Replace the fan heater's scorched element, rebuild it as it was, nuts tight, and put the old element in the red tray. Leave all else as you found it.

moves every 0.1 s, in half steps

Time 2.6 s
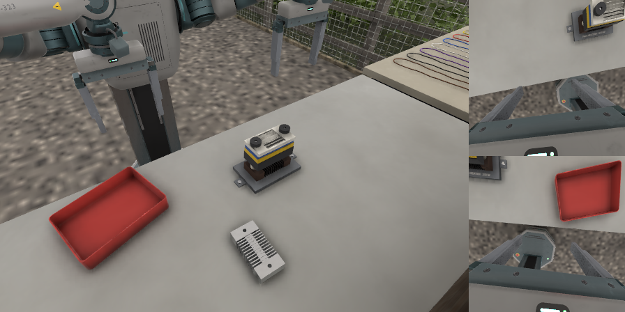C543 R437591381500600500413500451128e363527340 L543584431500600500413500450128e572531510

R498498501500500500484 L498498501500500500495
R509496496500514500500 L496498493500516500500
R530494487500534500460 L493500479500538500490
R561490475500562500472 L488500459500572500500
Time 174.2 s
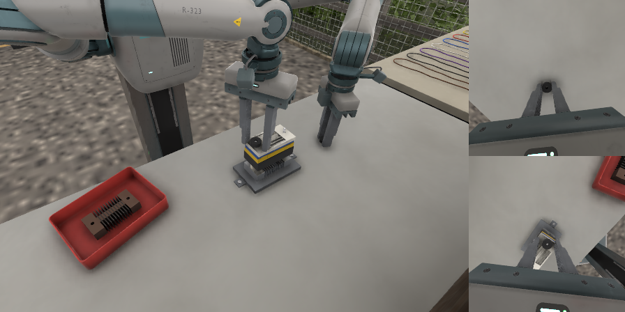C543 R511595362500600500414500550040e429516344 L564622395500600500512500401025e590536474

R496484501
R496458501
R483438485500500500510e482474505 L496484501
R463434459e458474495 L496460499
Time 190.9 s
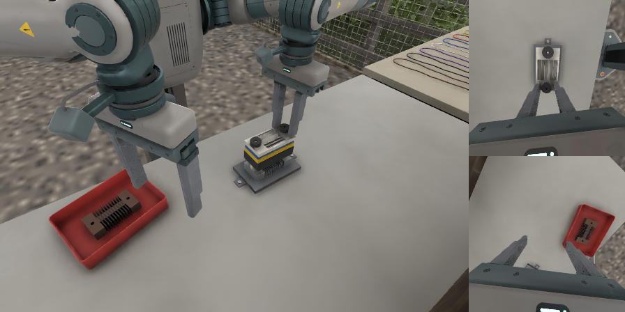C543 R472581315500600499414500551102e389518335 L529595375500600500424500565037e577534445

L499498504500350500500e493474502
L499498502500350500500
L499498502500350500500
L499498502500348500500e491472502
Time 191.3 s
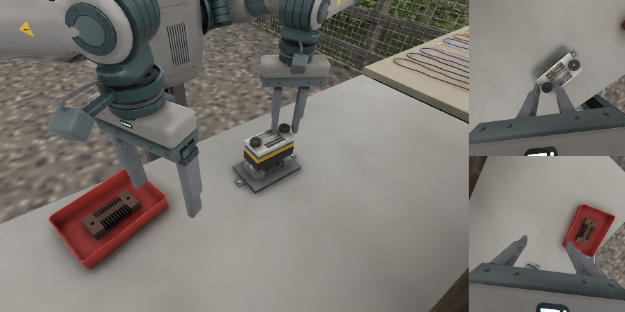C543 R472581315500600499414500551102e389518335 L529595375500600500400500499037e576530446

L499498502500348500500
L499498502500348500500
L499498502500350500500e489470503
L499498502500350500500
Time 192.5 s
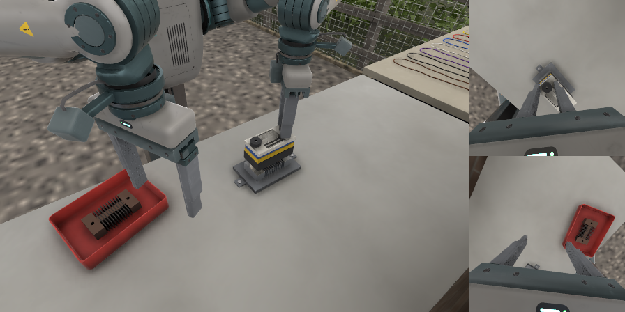C543 R472581315500600499414500551102e389518335 L529595375500600500490500401037e573522447

L499498502500650500500
L499500504500652500500e510536492
L499500504500654500500
L499500504500654500500
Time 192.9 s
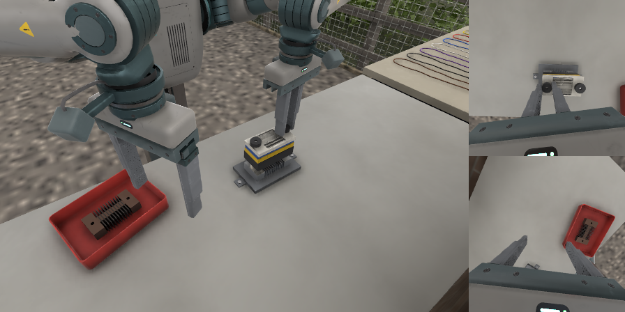C543 R472581315500600499414500551102e389518335 L529595375500600499420500440025e575527447

L499500504500654500500e506534491
L499500504500654500500
L499500504500652500500
L499500504501652498500e503530488
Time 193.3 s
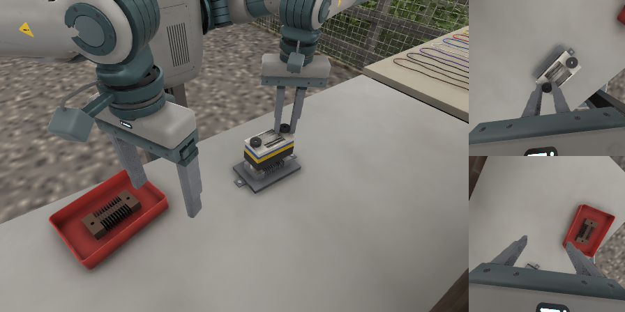C543 R472581315500600499414500551102e389518335 L529595375499600500402499519025e576532446

L499500504501654498500
L499500504501654498500
L499500504501654498500e501526490
L497500503500654500500
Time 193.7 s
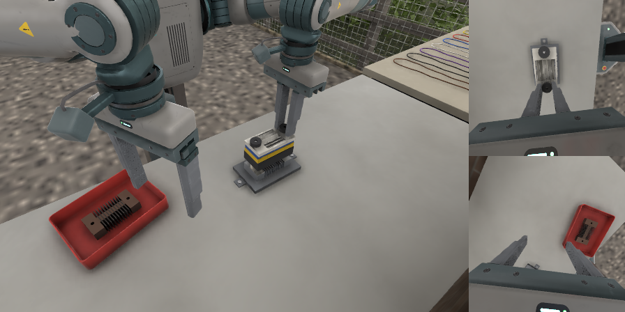C543 R472581315500600499414500551102e389518335 L529595375500600500448500585025e577536445

L497500503500654500500
L497500503500654500500e500522492
L497500503500654500500
L499500504500654500500
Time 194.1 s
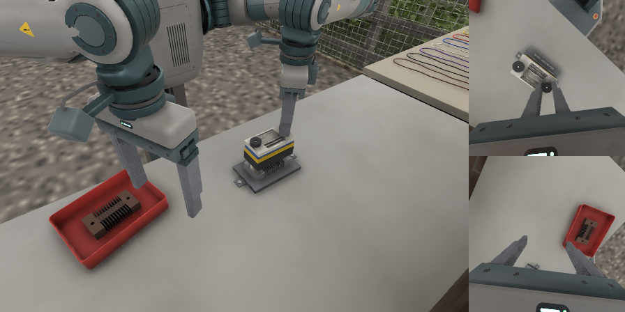C543 R472581315500600499414500551102e389518335 L529595375500600500529500596025e577539444

L499500504500654500500
L499500504500652500500e500524492
L499500504500652500500
L499500504500654500500
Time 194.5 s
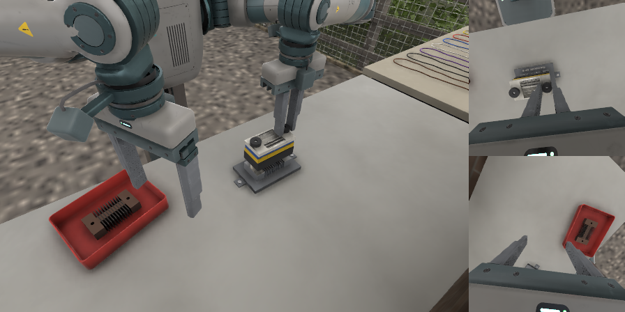C543 R471581315500600499414500551102e389518335 L529595374500600500590499543025e577543443

L499500504500654500500e500520494
L499500504500646500500
L499500504500606500500
L499500504500562500500
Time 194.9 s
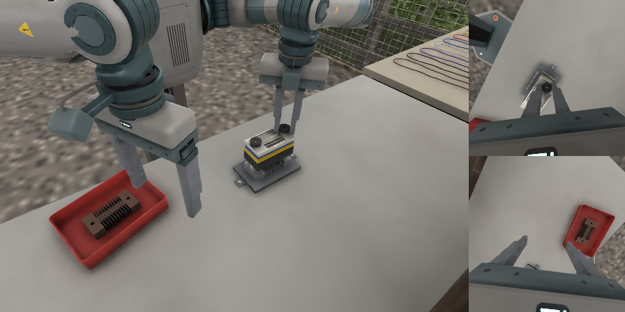C543 R471581315500600499414500551102e389518335 L529595374501600500597499474025e577546442

hold
hold
hold
hold
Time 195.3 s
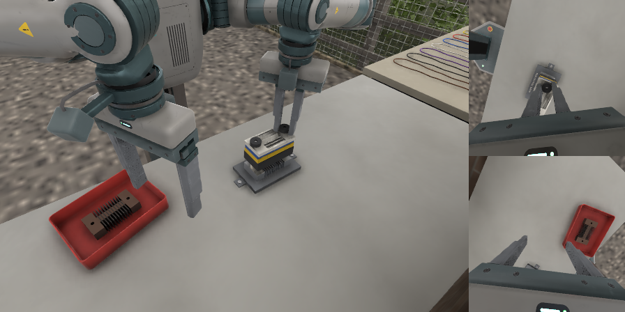C543 R471581315500600499414500551102e389518335 L529595374500600500590499457025e577546442

L499500504500494500512
L499500504500482500500
L499500504500444500500
L499498502500402500500e498490499
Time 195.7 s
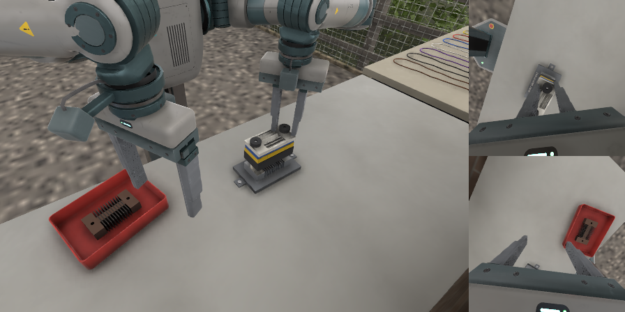C543 R472581315500600499414500551102e389518335 L529596375500600500594500465037e577546442

L499498502500370500500
L499496502500356500500
L499498502500352500500e499480504
L499498502500350500500
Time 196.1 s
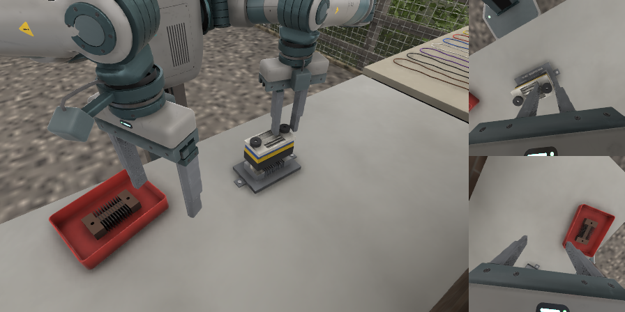C543 R472581315500600499414500551102e389518335 L529596375500600500593500536037e577544443

L499498502500348500500
L499498504500348500500e499484504
L499496502500348500500
L499496502500350500500e498478506
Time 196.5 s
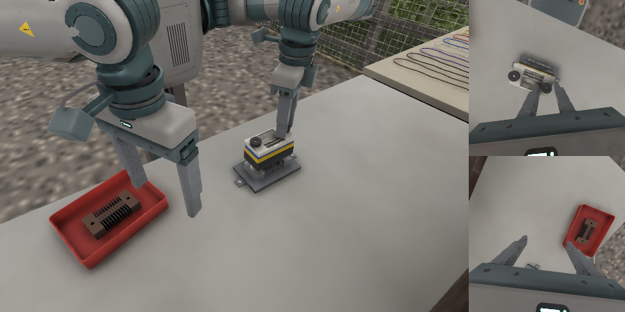C543 R472581315500600499414500551102e389518335 L529596375500600501536500593037e577540444

L499498502500350500500
L499498502500350500500
L499498504500348500500e495476503
L499498502500348500500
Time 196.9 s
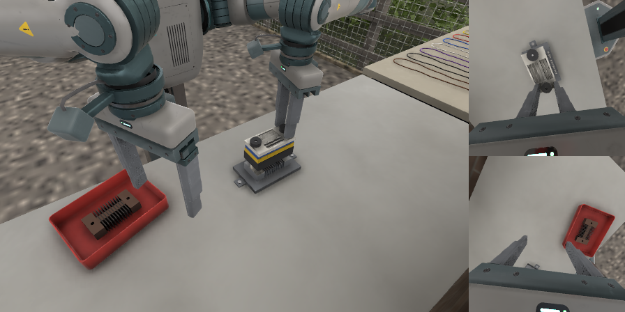C543 R472581315500600499414500551102e389518335 L529596375500600500466499594037e577537444

L499498502500348500500
L499498502500350500500e495476503
L499498502500350500500
L499496502500350500500
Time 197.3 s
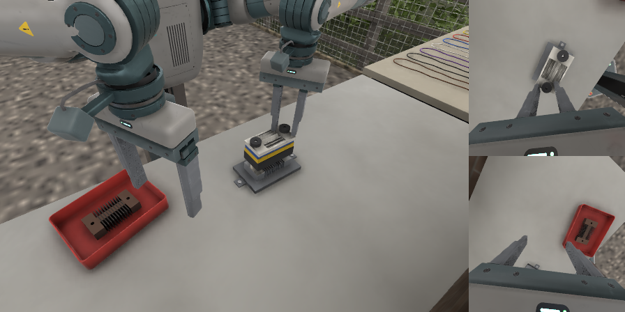C543 R472581315500600499414500551102e389518335 L529595375500600500404500530037e576532446

L499498502500350500500e491472502
L499498502500348500500
L499498502500348500500
L499498504500348500500e491470504
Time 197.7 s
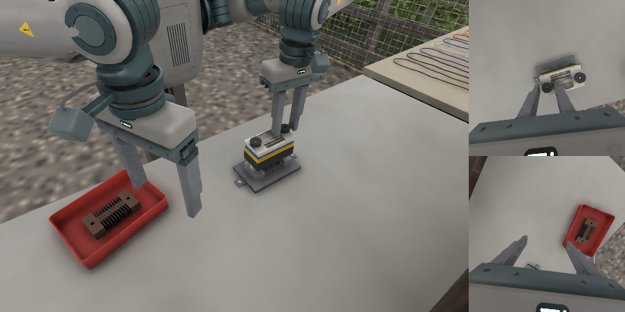C543 R471581315500600499414500551102e389518335 L529595375500600500413500450037e575528446

L499498504500350500500
L499498504500350500500
L499498502500350500500e487468501
L499498502500356500500
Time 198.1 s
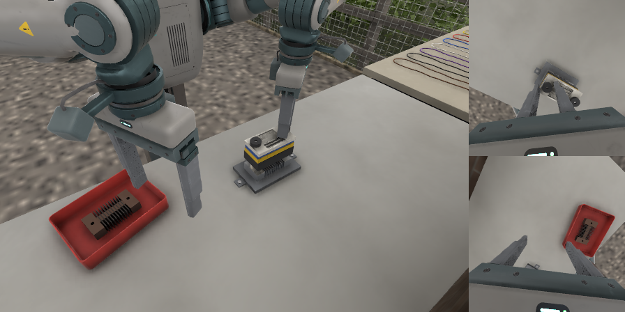C543 R472581315500600499414500551102e389518335 L529596375500600500478500403037e574523447

L498496501498392499500
L499498502498440499476
L499498502498516499500
L499498502500580500500
